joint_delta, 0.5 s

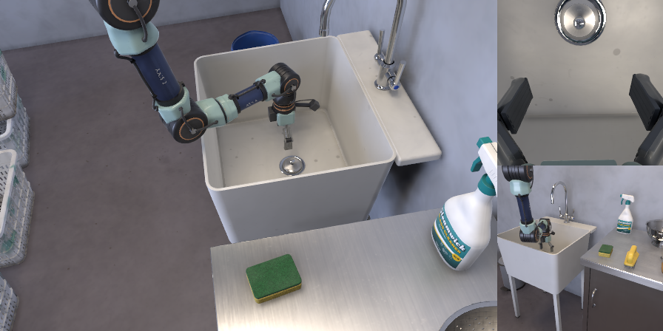R joints -23 1 89 0 -91 23, 319 139 156, -1 0 -100, 0 -100 0, 96. Torso joints 283. Base. Camera 149 -728 1120, 3 63 -78, 98 -15 -8

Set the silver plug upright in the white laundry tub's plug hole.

done
